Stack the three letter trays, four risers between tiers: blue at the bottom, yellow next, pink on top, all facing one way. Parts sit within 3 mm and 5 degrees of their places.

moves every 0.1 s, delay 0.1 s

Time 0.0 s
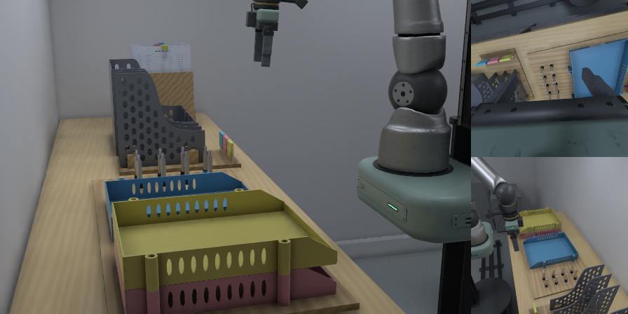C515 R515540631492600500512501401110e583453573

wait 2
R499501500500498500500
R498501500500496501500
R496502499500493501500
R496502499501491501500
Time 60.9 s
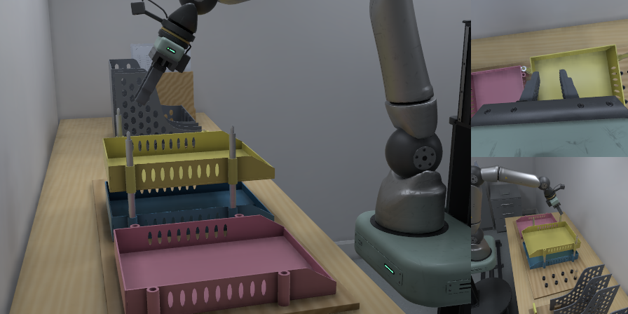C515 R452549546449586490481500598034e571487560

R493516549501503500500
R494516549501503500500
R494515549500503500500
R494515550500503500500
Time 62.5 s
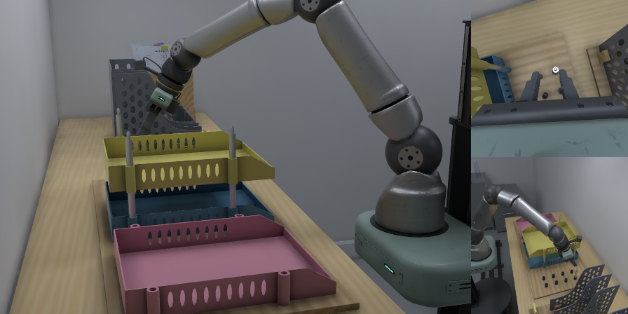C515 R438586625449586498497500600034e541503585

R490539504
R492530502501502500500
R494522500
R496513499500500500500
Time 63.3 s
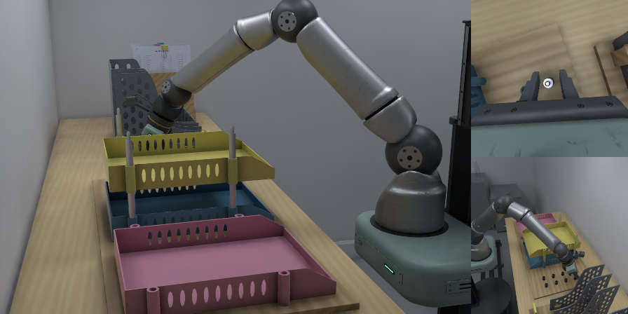C515 R432607627450586500500500600034e531512590

R500500500500500500466
hold
hold
hold
R500496500
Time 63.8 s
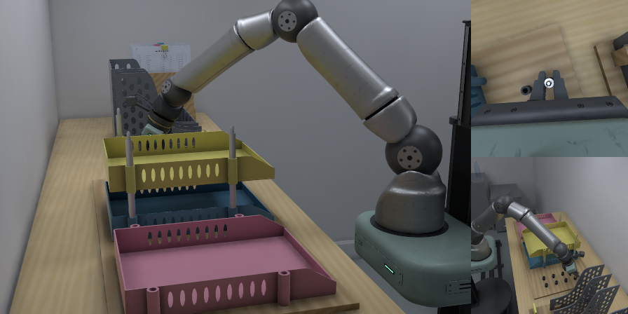C515 R432607627449586500500500600012e531512590

R500488500
R501480500
R502474499e507490490
R508468495e512485487
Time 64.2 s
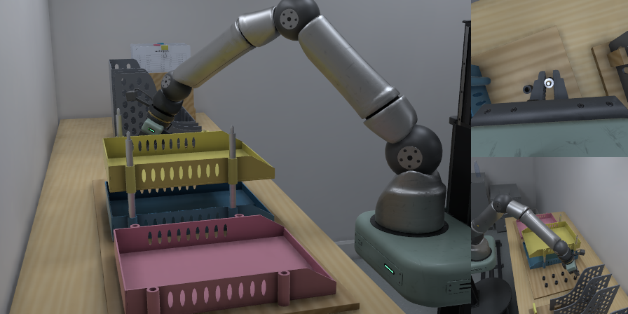C515 R432602628450586500500500600012e533511589

R516464491
R524462488
R530466484
R533469482
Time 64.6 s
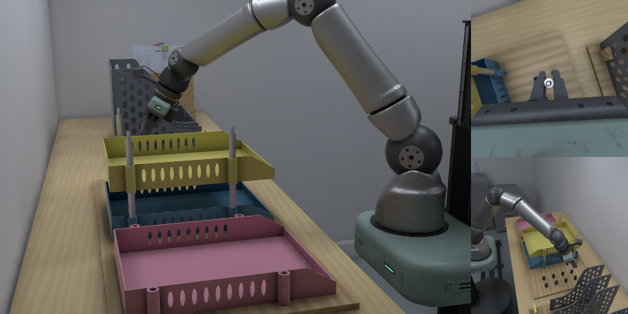C515 R439587624449586500500500600012e542502583

R535472481
R536475481
R537476480
R538477479
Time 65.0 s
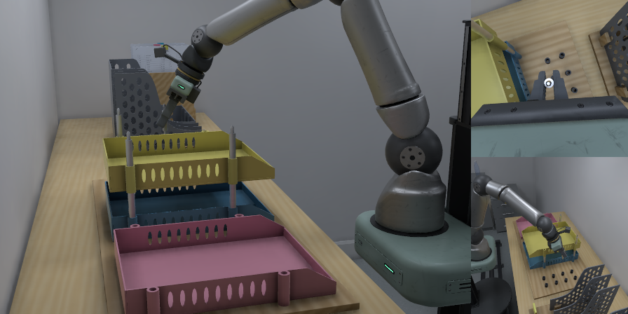C515 R454574616449586501501500600012e558492575

R538479479
R536485480
R532492483
R523500488
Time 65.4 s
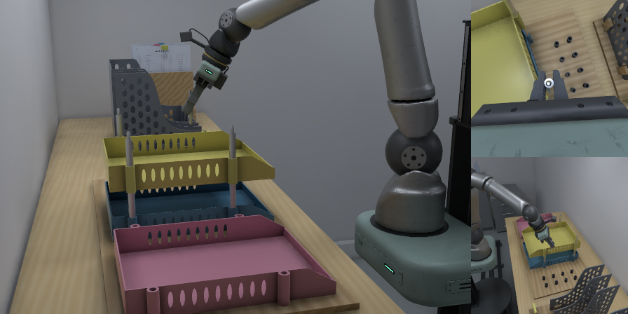C515 R471566607449586501500500600012e577486569

R512507493
R504509497
R501505499
hold
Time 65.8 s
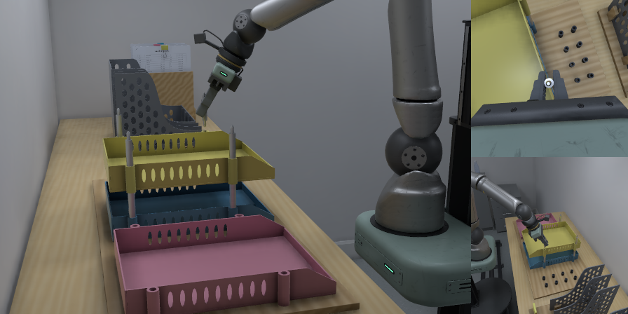C515 R477567603449586500500500600012e584485567

hold
hold
R500506501
R500512501
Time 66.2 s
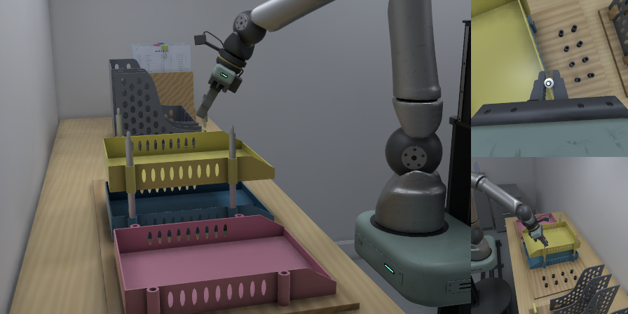C515 R477568603449586500500500600012e584485567

R500514501
R501512500
R500507500
R500502500
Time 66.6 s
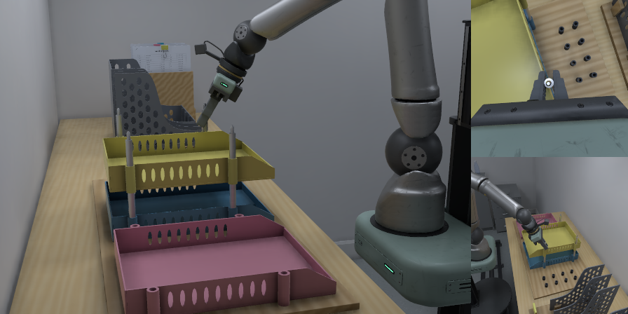C515 R477573604449586500500500600012e582485568

hold
hold
R500501500500500500522
hold
R500500500
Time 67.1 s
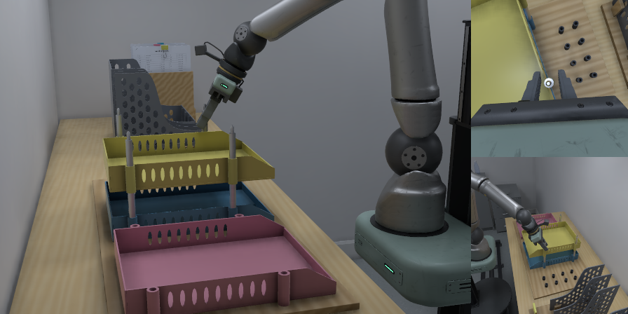C515 R477574604449586500500500600034e581485568

hold
R500494500
R500486500500499500500
R499474497
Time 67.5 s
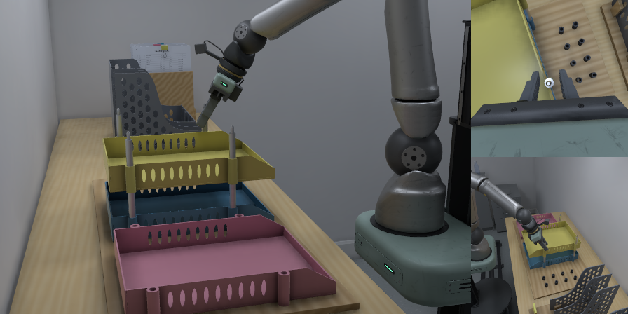C515 R477572604449586500500500600034e582485568

R498461493500498500500
R498455484500498500500
R499458473500498499500
R500468462500497499500
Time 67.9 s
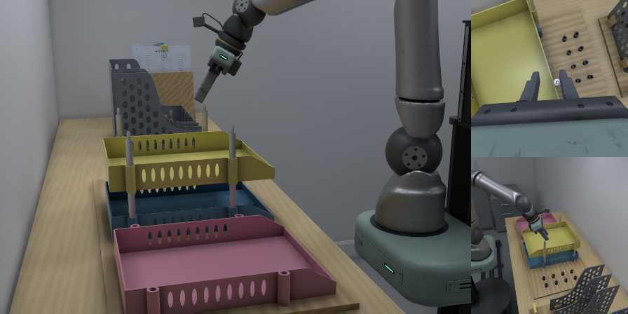C515 R477555598450586499498500600034e587485566

R501481454
R501494449500498500500
R502505447500497500500
R504512448500497500500
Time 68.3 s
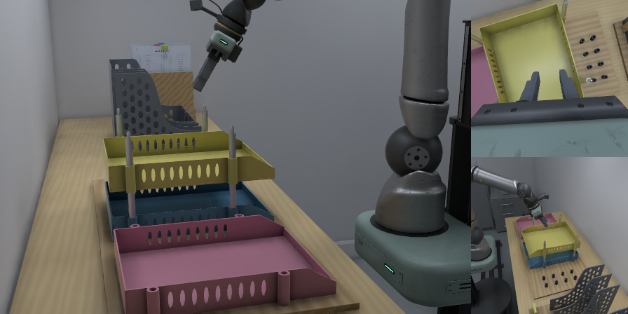C515 R477549578450587497494499600034e594485563

R506516449500498500500
R508519450500498500500
R509520450500497499500
R509519450499497499500
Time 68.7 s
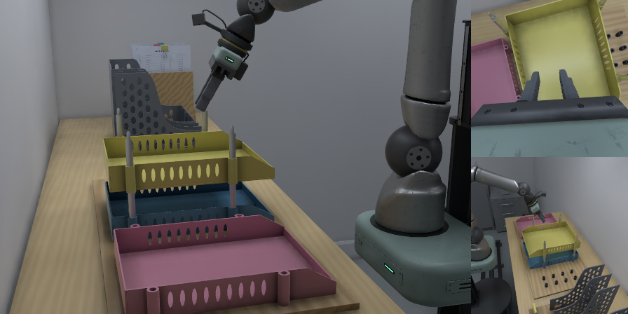C515 R481556555450587496491499600034e598485562

R509520450499497500500
R510520451500497500500
R510519451
R509519451500498500500
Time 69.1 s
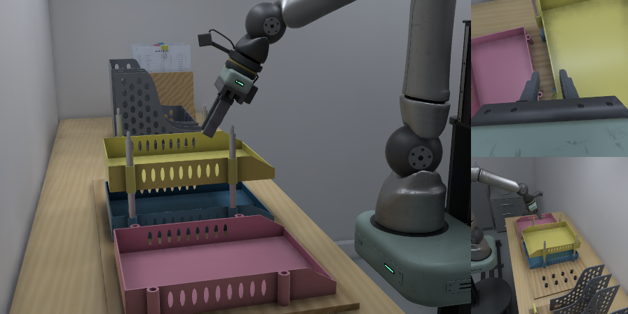C515 R485565534451587494486499599034e597485560

R509519450499497500500
R510520451499497499500
R511520452500498499500
R512520451500498500500
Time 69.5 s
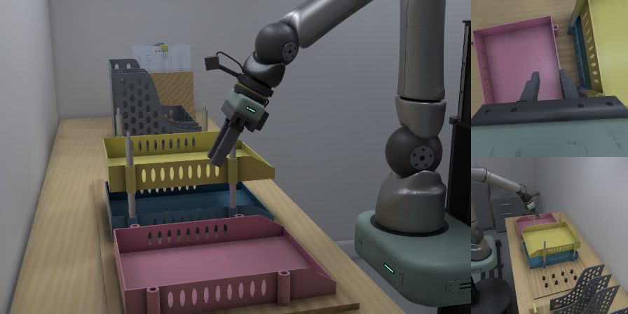C515 R489573512452587492483500599034e590485559

R513520451500497500500
R514520452
R514521453499498500500
R514523453499497500500
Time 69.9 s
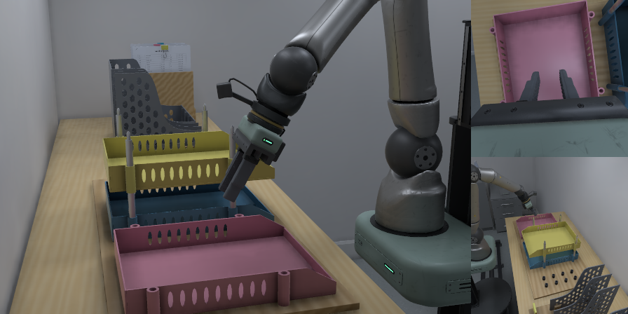C515 R495582491452587491480499598034e578486555

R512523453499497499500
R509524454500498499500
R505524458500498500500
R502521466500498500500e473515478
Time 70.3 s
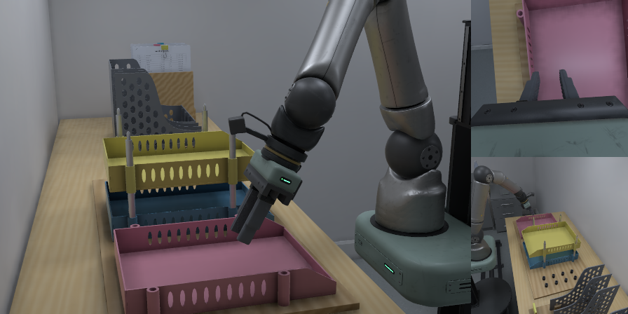C515 R500591473453588489476500597034e564491546

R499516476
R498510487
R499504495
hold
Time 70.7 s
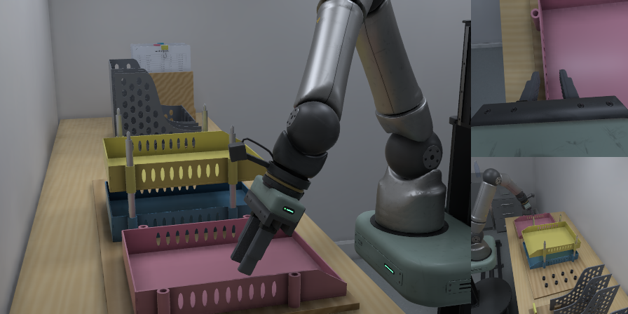C515 R500599461454588488475499597034e555496538

hold
hold
hold
R508499497
R517500494
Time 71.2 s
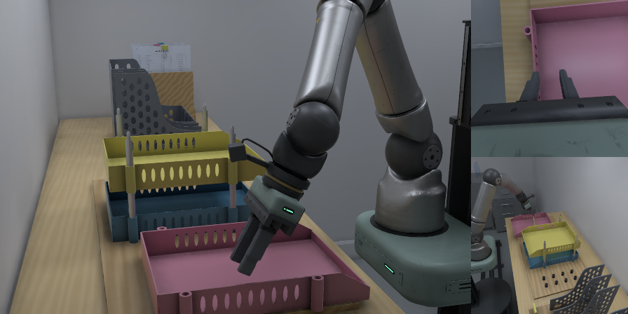C515 R500599461454588488475500597034e555496537

R524502491
R524505490
R514509492
R501515495500501500500
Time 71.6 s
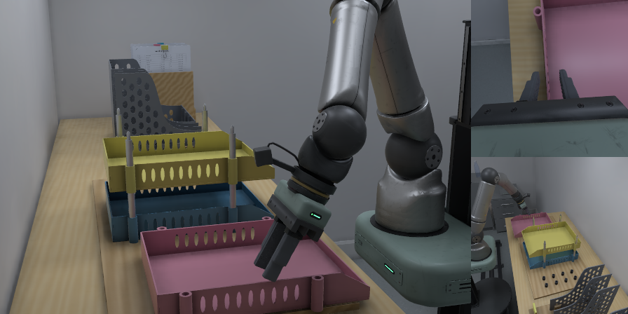C515 R510600457453588488475500597034e558496535

R492521496
R489524496
R489521497
R491516498
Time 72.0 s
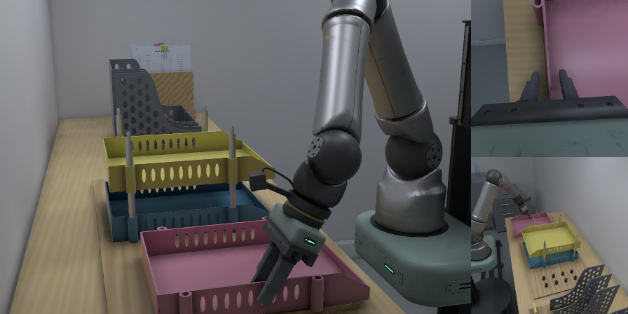C515 R507609456453588489475500597034e554499530

R495509500
hold
hold
hold
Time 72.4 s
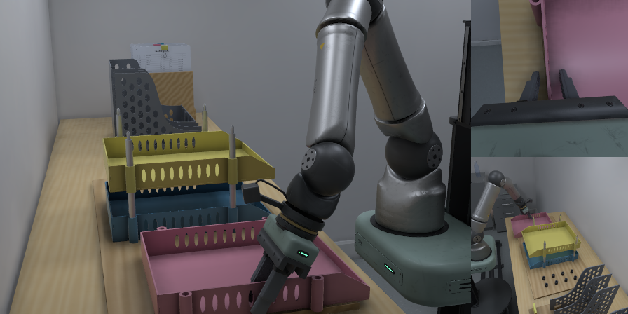C515 R505612455453588488475500597034e551502528

R500500500500500500466
hold
hold
hold
R500498500
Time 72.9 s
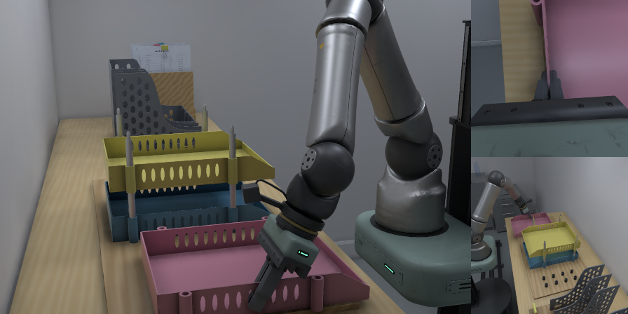C515 R505612455453588488475500597003e552502528

R500492500
R500484500
R500473500
R500463500
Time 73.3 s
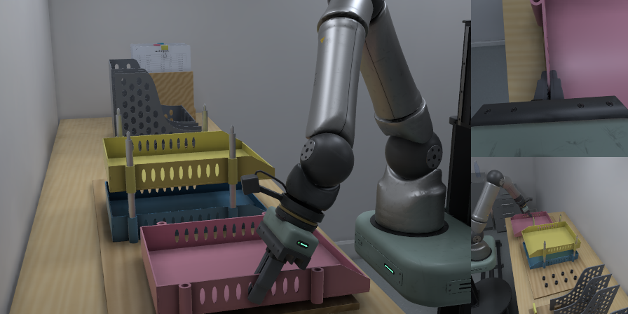C515 R505608455454588488476501597003e553500529

R500454500
R500450500e513488519
R500449500
R499449501
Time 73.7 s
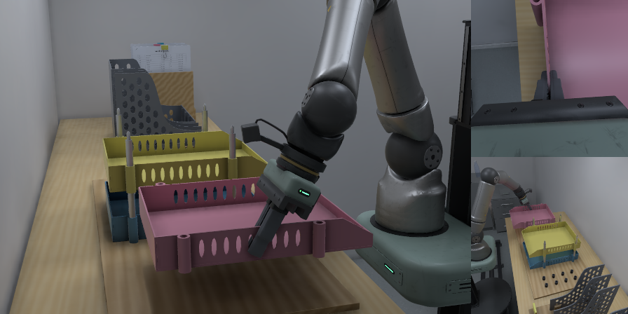C515 R505590455454588488476501597003e558495537

R500449500
R500450500
R500452500
R500456500
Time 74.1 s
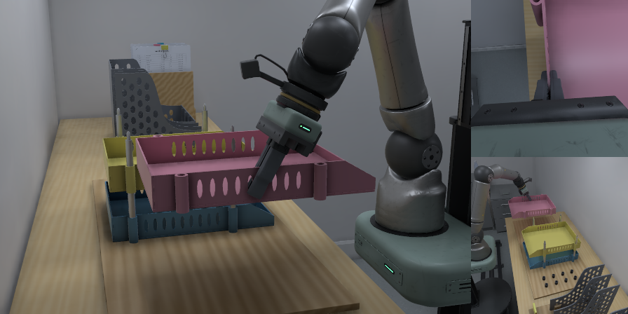C515 R505566455454588488476501597003e565491543

R500467500
R499479500
R499490500
hold
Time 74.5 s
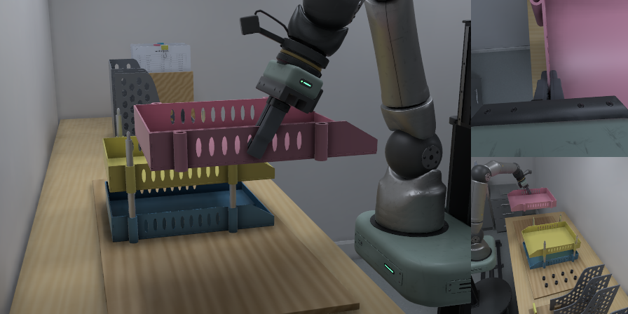C515 R505553455454588488475501597003e568490544

R500499501
R500499501502500501500
hold
hold
R497498509
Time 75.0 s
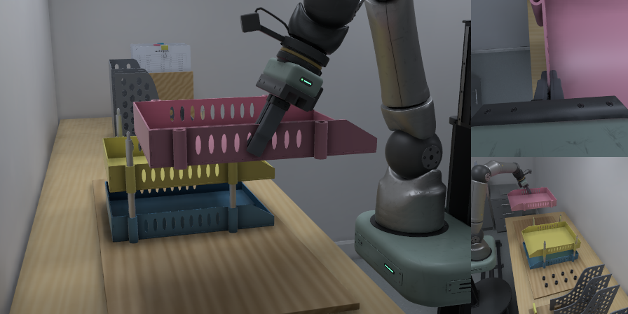C515 R504553455453588488475500597003e568490544

R493497520
R488496533
R485496541502500500500
R483494547
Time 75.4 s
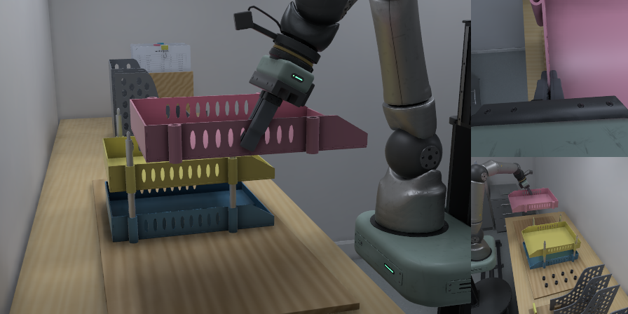C515 R501552463453587487475501597003e572488549

R481494549
R481495550
R481495551
R482495550
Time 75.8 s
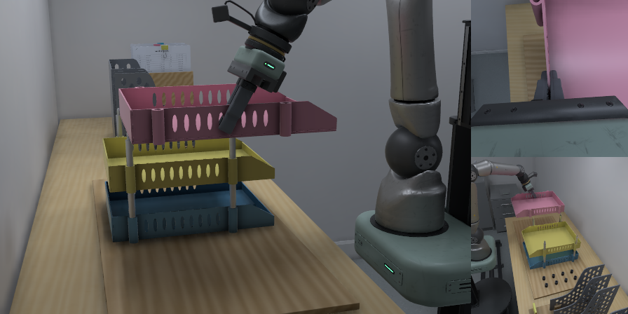C515 R493550484454588487475501597003e582486556

R481496550503500501500
R481497550
R481497550
R482500550
